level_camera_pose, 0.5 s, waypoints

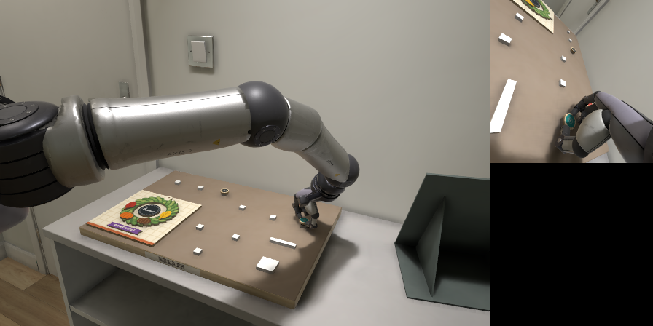R 143 464 748, 1 100 0, -40 1 92, 11, tips 14 22 91, 15 54 91, 5 37 60, -8 34 53. Base. Camera 495, 0 38 92, 100 0 0
R536616437501600500460501592011t500500500i500500500m500500500r500500500 B500500500

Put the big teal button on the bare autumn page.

R514610443501600500460500592000t500503499i500495498m500500497r500500497
